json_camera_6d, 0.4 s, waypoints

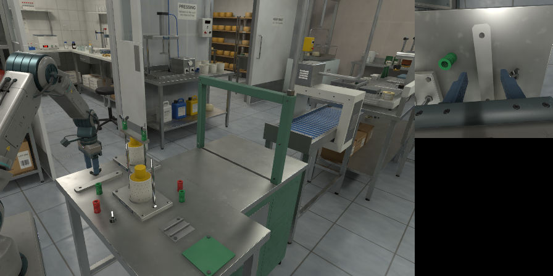R -485 128 1125, -4 92 40, -74 -30 60, 56. Base. Camera 663, 4 -92 -40
{"arm": {"position": [-0.485, 0.128, 1.125], "rotation": [-0.670, 0.270, -0.692, -0.741, -0.295, 0.603], "gripper": 0.056}, "base": [0.000, 0.000, 0.000]}

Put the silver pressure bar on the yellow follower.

{"arm": {"position": [-0.477, 0.168, 1.159], "rotation": [-0.670, 0.269, -0.692, -0.741, -0.294, 0.603], "gripper": 0.056}, "base": [0.000, 0.000, 0.000]}
